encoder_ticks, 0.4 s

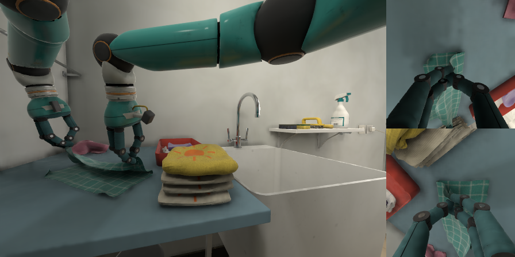R joints 116 14 -77 68 79 -85 -77, 538 141 69, 30 2 -95, -87 41 -27, 0, tips 0 -2 145, 12 7 148, -12 -3 145. L joints 127 18 124 67 -96 -82 100, 631 386 89, 22 -17 -96, 88 -39 27, 0, tips 0 0 142, 12 -2 147, -12 4 144. Torso joints 434. Base. Head -3 3. Camera 194 -5 158, 100 -5 -5, -5 -100 0
3373,2213,1178,2825,2945,1084,1177,0,0,-2,145,12,7,148,-12,-3,145,3489,2253,3461,2805,957,1120,3191,0,0,0,142,12,-2,147,-12,4,144,434,0,0,2048,2015,2080

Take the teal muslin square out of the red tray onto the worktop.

3352,2208,1204,2780,3028,1087,1127,0,0,12,138,12,-6,142,-12,-10,141,3471,2247,3460,2829,954,1123,3162,0,0,-22,127,12,21,133,-12,21,134,433,0,0,2048,2016,2082
